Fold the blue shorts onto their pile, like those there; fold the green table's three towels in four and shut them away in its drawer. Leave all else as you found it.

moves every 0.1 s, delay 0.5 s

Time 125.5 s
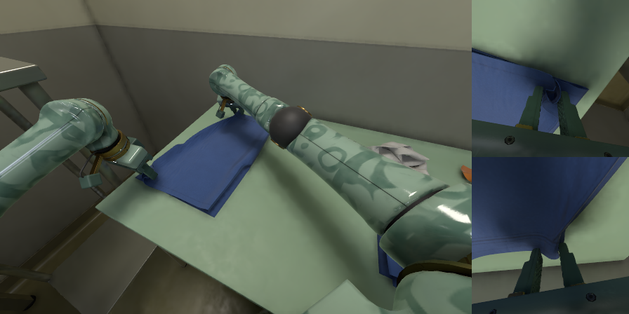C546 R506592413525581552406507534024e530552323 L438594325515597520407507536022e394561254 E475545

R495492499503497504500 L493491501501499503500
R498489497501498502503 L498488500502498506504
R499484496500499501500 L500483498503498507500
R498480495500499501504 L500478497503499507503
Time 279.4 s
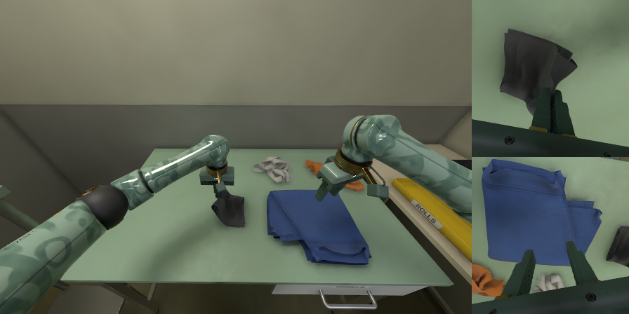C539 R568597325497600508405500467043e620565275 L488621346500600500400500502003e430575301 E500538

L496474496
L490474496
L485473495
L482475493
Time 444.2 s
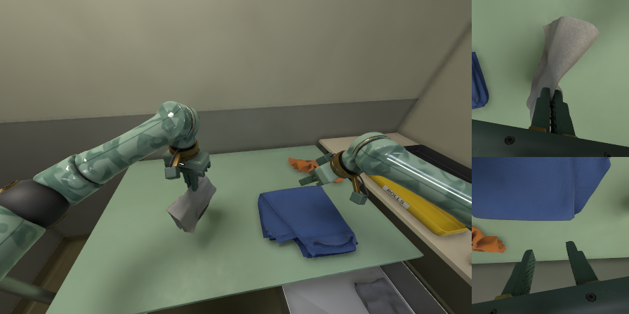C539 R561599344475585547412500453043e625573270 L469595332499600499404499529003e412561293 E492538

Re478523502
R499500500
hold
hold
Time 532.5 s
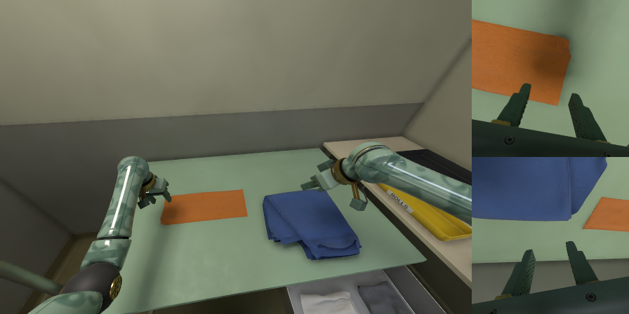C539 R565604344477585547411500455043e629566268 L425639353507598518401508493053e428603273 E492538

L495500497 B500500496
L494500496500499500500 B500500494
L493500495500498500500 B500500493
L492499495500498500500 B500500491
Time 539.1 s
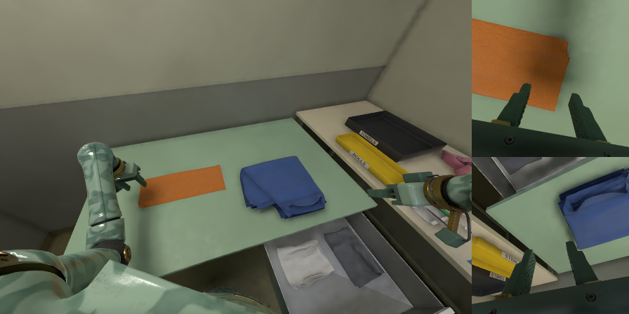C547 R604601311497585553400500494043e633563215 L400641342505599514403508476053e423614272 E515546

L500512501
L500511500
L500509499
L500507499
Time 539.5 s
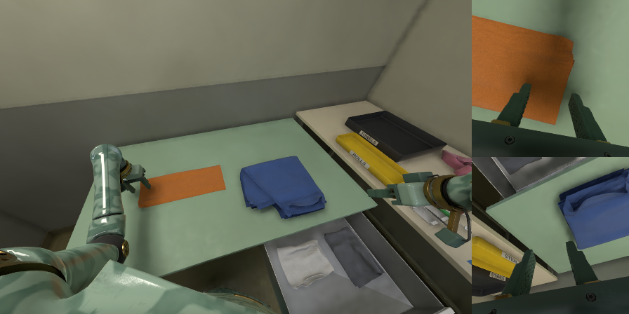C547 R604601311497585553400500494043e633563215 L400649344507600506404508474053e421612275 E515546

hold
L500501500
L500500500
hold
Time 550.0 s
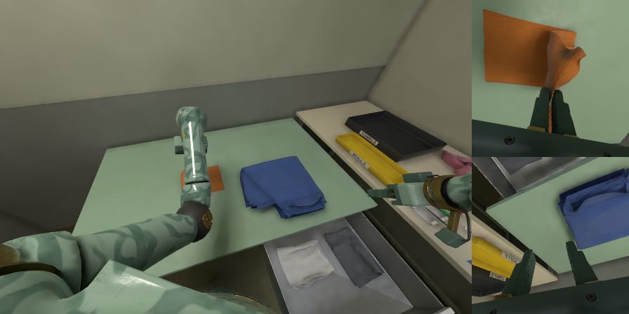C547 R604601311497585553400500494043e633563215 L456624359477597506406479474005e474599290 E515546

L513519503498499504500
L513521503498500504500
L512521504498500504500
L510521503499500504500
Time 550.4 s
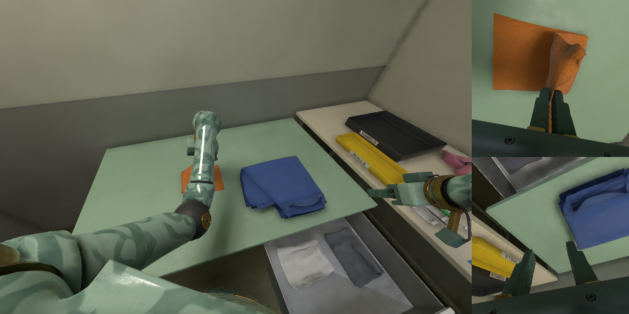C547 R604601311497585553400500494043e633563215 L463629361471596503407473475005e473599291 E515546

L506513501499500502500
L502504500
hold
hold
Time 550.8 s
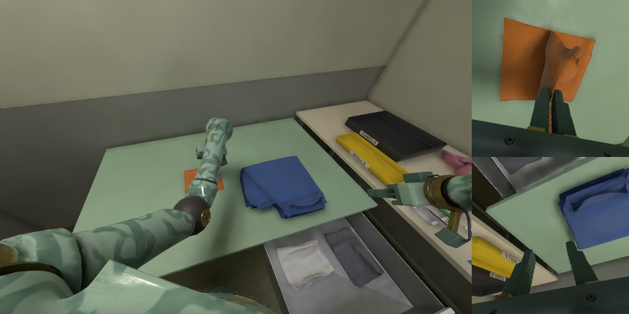C547 R604601311497585553400500494043e633563215 L469637362466594499409466476005e472597293 E515546

hold
L492488497501500498500
L484477495502500496500
L478473493503500495500
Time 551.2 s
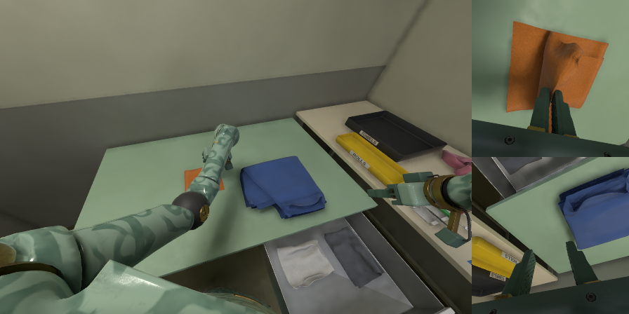C547 R604601311497585553400500494043e633563215 L472643363462593498410463476005e472596295 E515546

L477476493502500495500
L476479493502501495500
L476482493502501495500e495506495
L474487492502500496500
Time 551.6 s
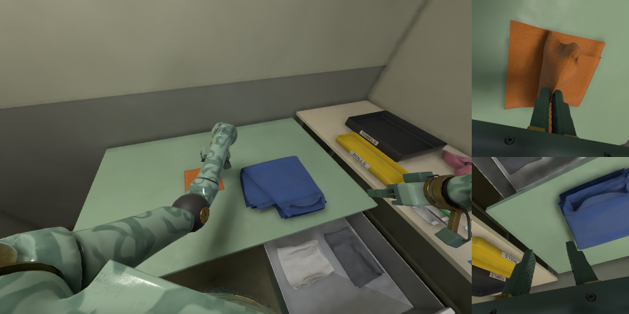C547 R604601310497585553400500494043e633563215 L470640362465593499409465476005e472597294 E515546

L473492492502500496500
L470496491502500495500
L466500490502500495500
L460501489501500496500
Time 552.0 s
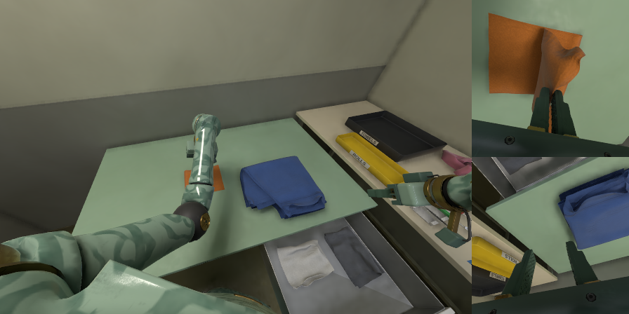C547 R604601311497585553400500494043e633563215 L459629360473596503406475475005e471600290 E515546

L458501489501500496500
L460502489502500496500
L464502490502500496500e481506499
L472501492502500496500
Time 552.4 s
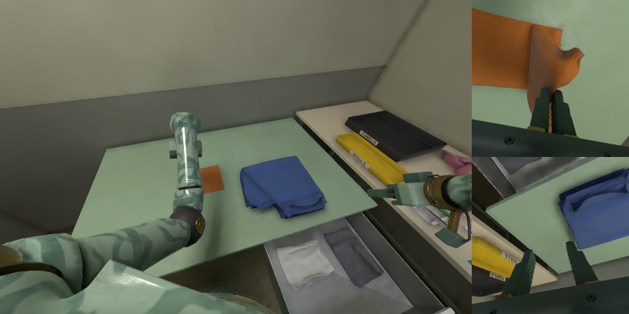C547 R604601311497585553400500494043e633563215 L448627357479598506405482475005e469603288 E515546

L482500495501500496500
L495497499501499498500
L507493502501499501500
L517490504
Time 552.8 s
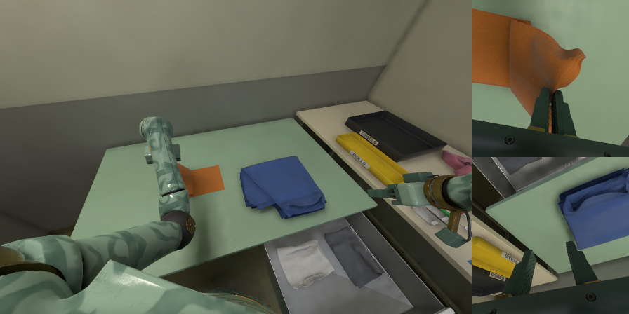C547 R604601311497585553400500494043e633563215 L429628352486599509404489474005e461607287 E515546

L521488506500500502500
L524489507
L524491507500500502500
L523496506500500502500
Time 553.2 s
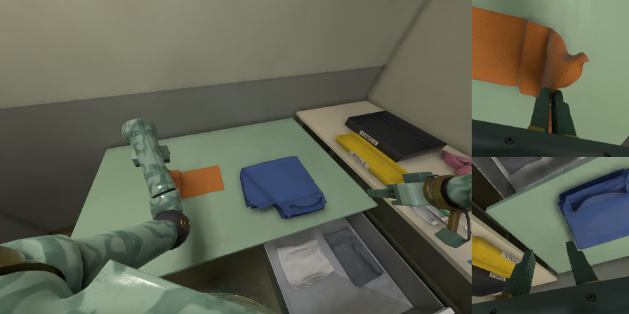C547 R604601311497585553400500494043e633563215 L425628351490599510404493474005e459607288 E515546

L521500505499500503500
L520503505498500503500
L521505506498500503500
L521507505499500503500e501501499
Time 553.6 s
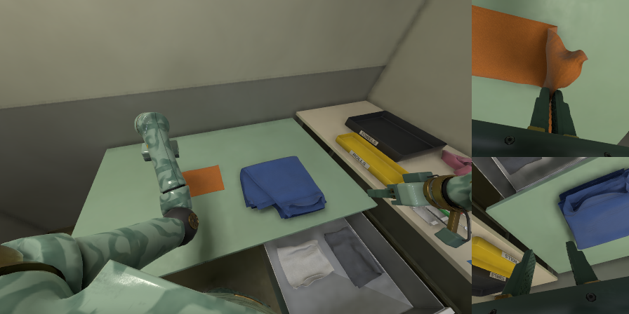C547 R604601311497585553400500494043e633563215 L434624353487599510404490474005e465604289 E515546

L520508504499500503500
L519509504499500503500
L520509505498500503500
L519509505498500503500
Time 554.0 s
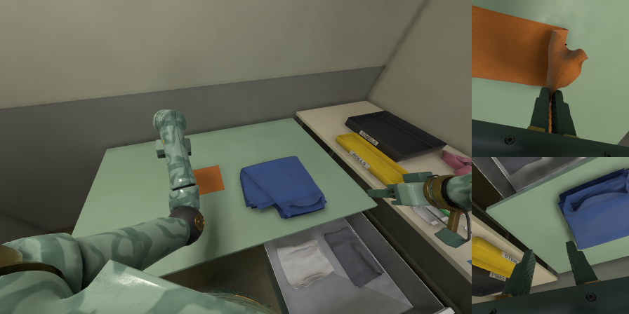C547 R604601311497585553400500494043e633563215 L445624356482598508405484474005e469602289 E515546

L518509505498500503500
L517511504498500503500
L516512504498500503500
L516513504499500504500
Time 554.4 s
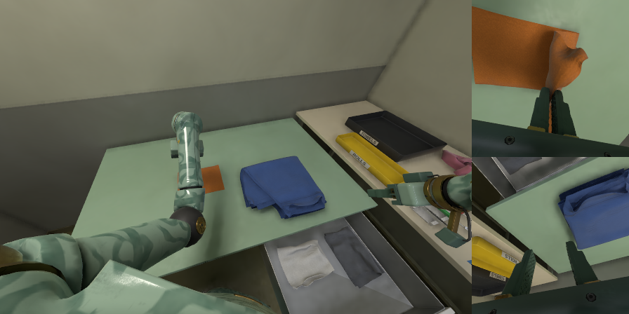C547 R604601311497585553400500494043e633563215 L452627358477597506406480474005e470603288 E515546

L515514504498500504500
L515516504498499504500
L514518504498499504500
L513519504498500504500
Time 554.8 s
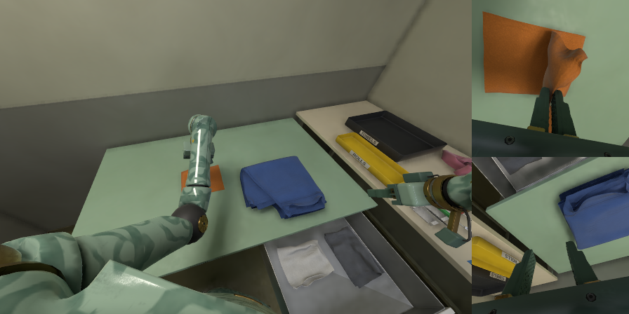C547 R604601311497585553400500494043e633563215 L460632360472596503407474475005e471601289 E515546

L511518503498500504500
L507511502
hold
hold
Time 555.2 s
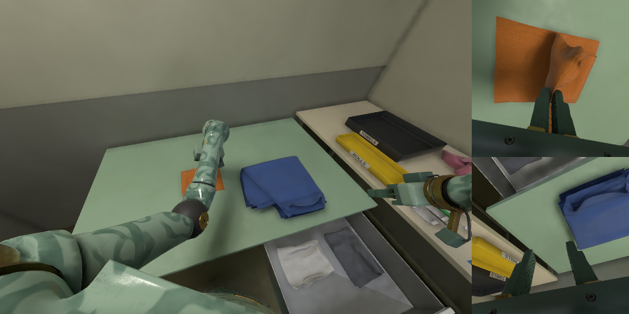C547 R604601311497585553400500494043e633563215 L467639362466594500409467475005e471599291 E515546

hold
hold
hold
hold
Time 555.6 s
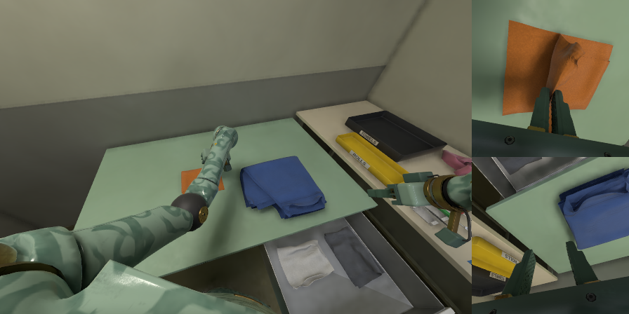C547 R604601310497585553400500494043e633563215 L471645363462592498411462476005e471597295 E515546

hold
L502504500
L504509501501500500500
L505511501
L505510501502501500500
L503506501
hold
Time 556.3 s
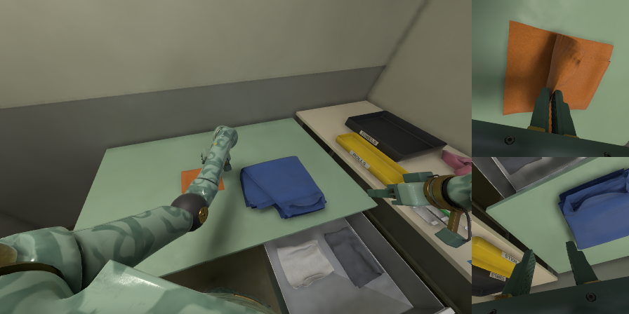C547 R604601311497585553400500494043e633563215 L471645363462592498411463475005e471597295 E515546

hold
L500499499500500500510
L500499499500500500503
hold
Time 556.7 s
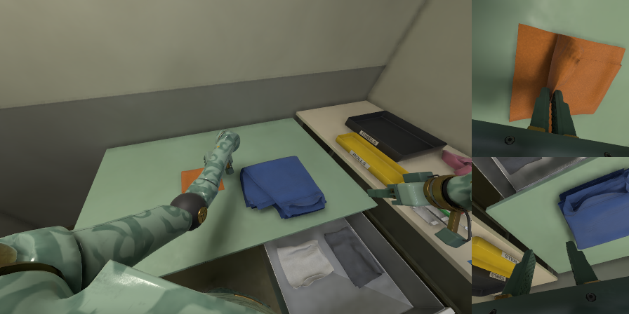C547 R604601310497585553400500494043e633563215 L473649363462592500410463476005e470597295 E515546

L500499500500500500507
hold
hold
L500500500500500500507
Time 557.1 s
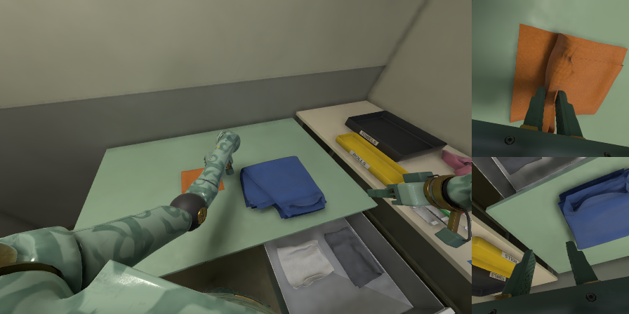C547 R604601311497585553400500494043e633563215 L473649363462593500410463475007e470597295 E515546

hold
L501499500
L504499501501500497500e497501500
L508500501503500494500
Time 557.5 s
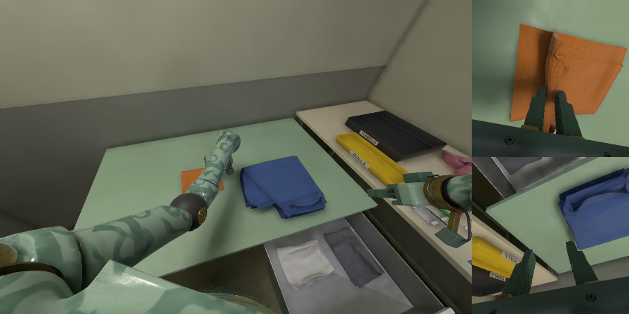C547 R604601311497585553400500494043e633563215 L473649363462592500410463476014e470597295 E515546

L511501502503500493500
L515502502503501492500
L516501503504501492500
L516502502504501492500
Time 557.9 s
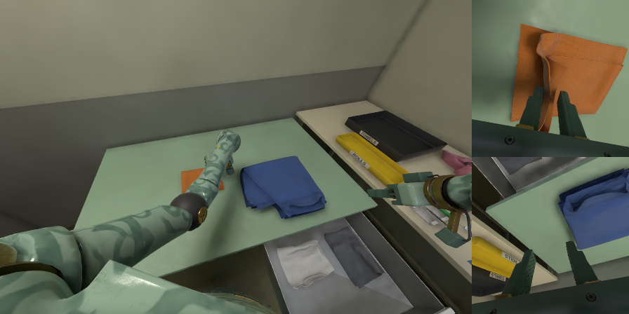C547 R604601311497585553400500494043e633563215 L474649364463593500410465475021e470597295 E515546

L513501501503501492500
L509500499503501493504
L504493497503501494500
L502485496504501495507
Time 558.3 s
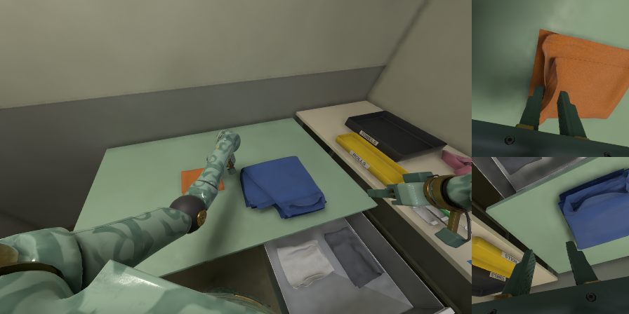C547 R604601311497585553400500494043e633563215 L480650365474596505406476474021e470598293 E515546

L501479495504501496500
L499476494503500496510e502505491
L490478490502500495500e499508489
L481482487502499495510e498510485
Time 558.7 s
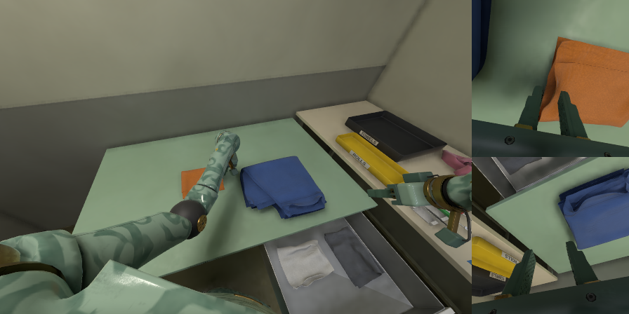C547 R604601311497585553400500494043e633563215 L484649364484598510404487475025e470601290 E515546

L477488485501499495500e493511486
L476492486500500496500e490510489
L475494486500499497500e490510490
L476494488501499497500e488509491
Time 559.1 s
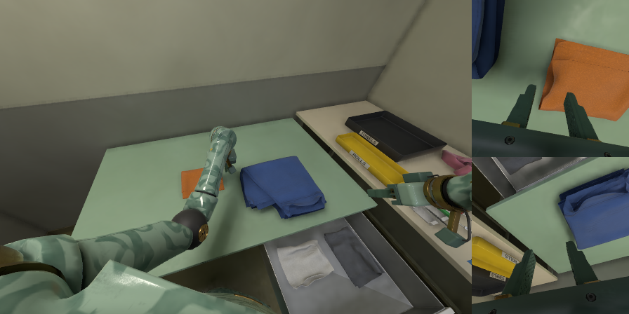C547 R604601311497585553400500494043e633563215 L482640362491598515403495475040e471604285 E515546

L485496492e491505495
hold
hold
hold
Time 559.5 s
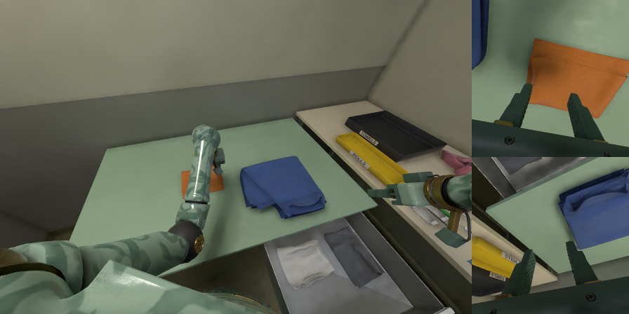C547 R604601311497585553400500494043e633563216 L474636357497599517403501474050e469607281 E515546

L480505500497500499500
L461510499495501497497
L456512499495501496500
L462513499495501496500
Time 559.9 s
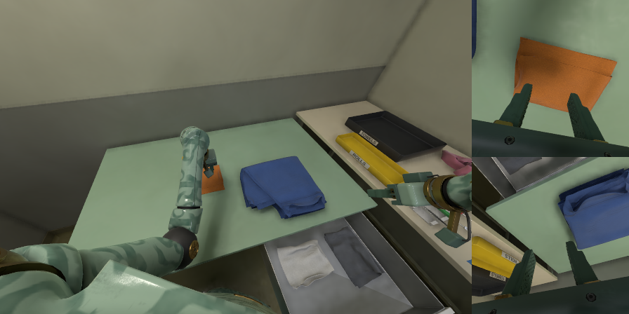C547 R604601311497585553400500494043e633563215 L469635354499598517404504474050e465610278 E515546

L470514500495501496500e480501508
L477515500495501497500
L483517501496501498500
L489519501497500498500
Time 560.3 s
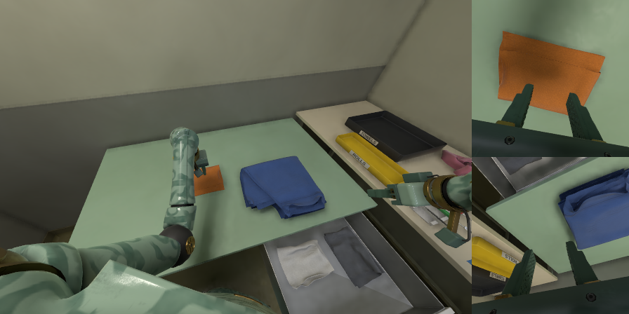C547 R604601311497585553400500494043e633563215 L459638354502599513404505474047e463610280 E515546

L493519500498500498500
L495518500498500498500
L498514501
L499512500
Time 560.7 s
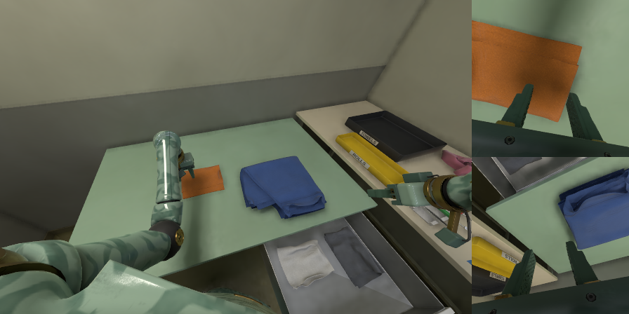C547 R604601311497585553400500494043e633563215 L446645354508600505403509475047e453610283 E515546

L500509500
L500507500
L500504499
hold
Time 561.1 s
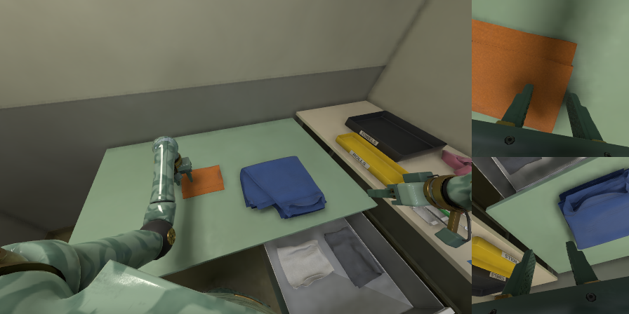C547 R604601311497585553400500494043e633563215 L444653355510599502404510475047e448611283 E515546

hold
L500501499500500500496
hold
hold
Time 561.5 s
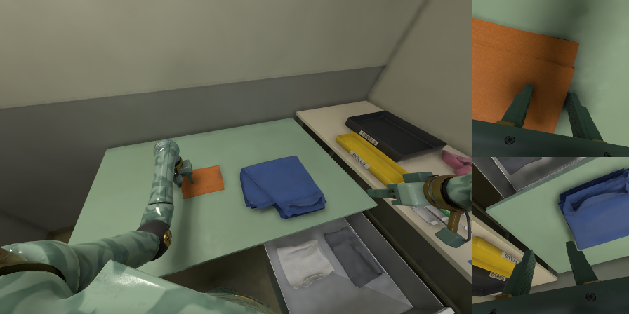C547 R604601311497585553400500494043e633563215 L444656355510599502404510475047e446612283 E515546

L500501500500500500496
hold
L500501500500500500496
hold
L500500500500500499497
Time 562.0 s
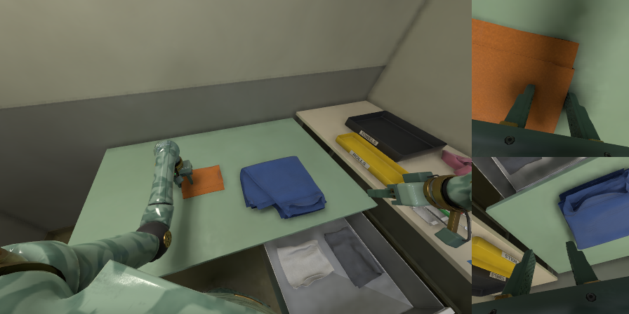C547 R604601311497585553400500494043e633563216 L444656355510599502404510475043e446612282 E515546

hold
hold
L500501500500500500496
hold
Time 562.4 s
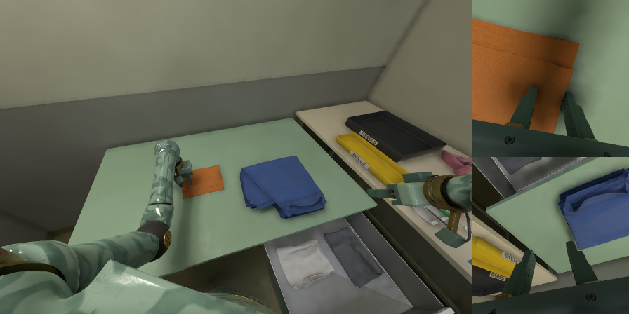C547 R604601311497585553400500494043e633563216 L444656355510600502404510475035e446612282 E515546

L500501500500500500497
hold
L500501500500500500496
hold
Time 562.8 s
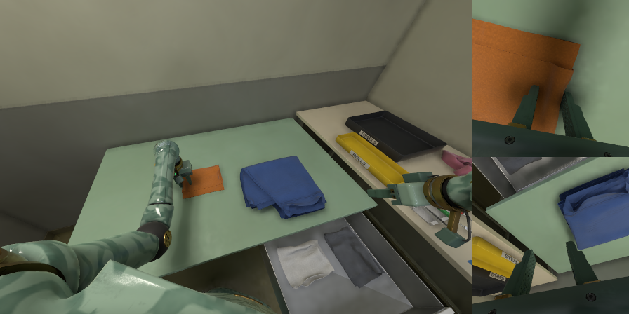C547 R604601311497585553400500494043e633563216 L444656355510599502404510475032e446612282 E515546

L500501500500500500497
hold
L499501499500500500496
hold
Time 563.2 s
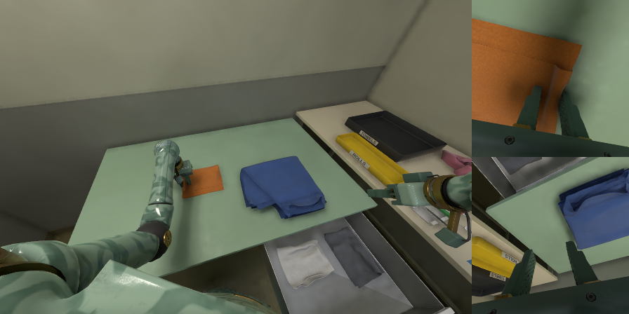C547 R604601311497585553400500494043e633563216 L444656355510599502404510475025e446612283 E515546

L500502500500500501497
hold
hold
L500502500500500500496
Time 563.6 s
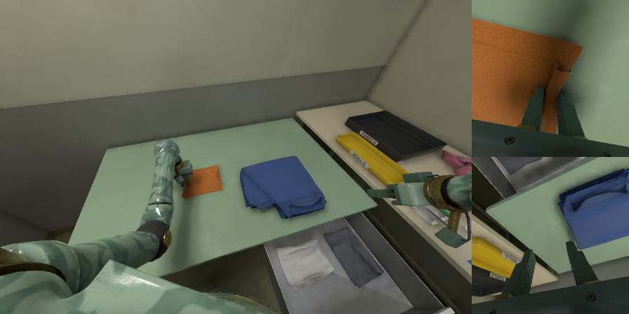C547 R604601311497585553400500494043e633563216 L444656355511599502404511475015e446612283 E515546

hold
hold
hold
L500502499500500500497
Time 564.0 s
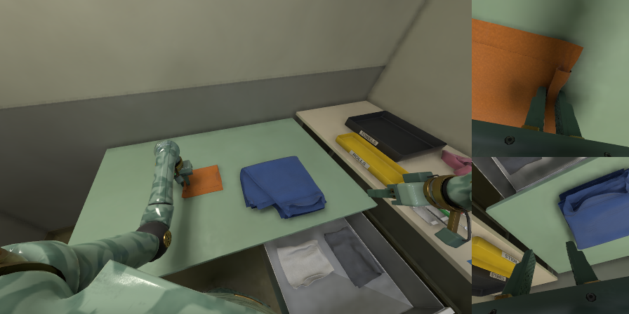C547 R604601311497585553400500494043e633563216 L444656355510599502404510475014e446612283 E515546

L500502499500500500505
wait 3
L501500500
L501498500
L501496500
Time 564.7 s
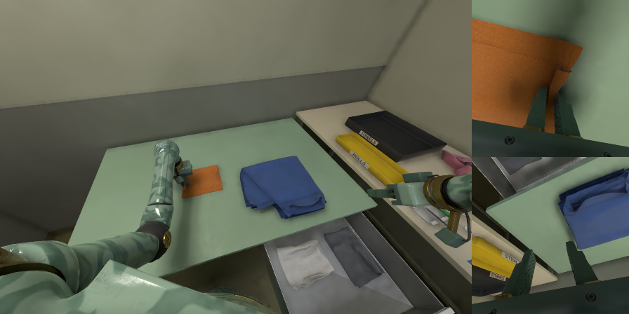C547 R604601311497585553400500494043e633563216 L444656355510599503404510475012e446612282 E515546

L500493499
L500491500
L501490500500500500505
L502489500
L502486500500500500505
L502484501
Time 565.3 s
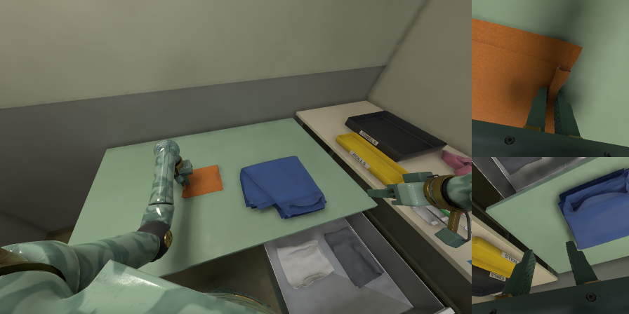C547 R604601311497585553400500494043e633563215 L444654354510599502404510475011e447612282 E515546

L501489500
hold
hold
L500500500
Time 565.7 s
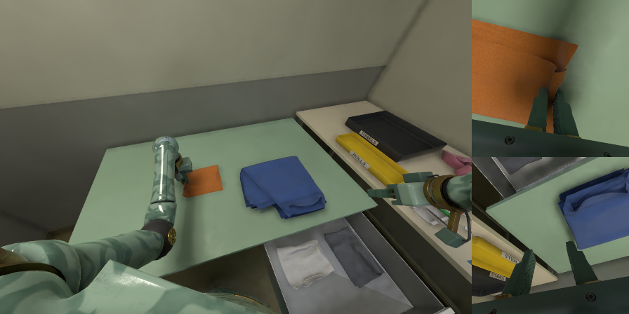C547 R604601311497585553400500494043e633563215 L445649355510599503404510475008e450611284 E515546

hold
hold
hold
hold
hold
